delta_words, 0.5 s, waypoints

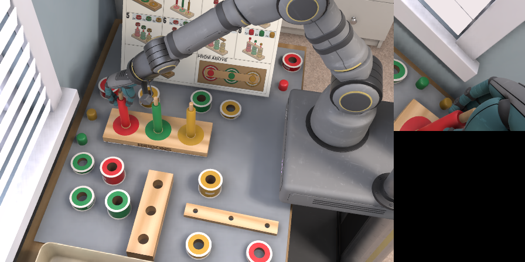R -164 954 733, 0 100 0, -95 0 30, 15, tips 12 25 104, 20 53 105, 5 53 105. Base. Camera 1848, 1 83 56, 100 -2 0

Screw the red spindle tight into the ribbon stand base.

R left 1 up 1 cw 53 close 15t501512497i499495498m500495498 B500500500
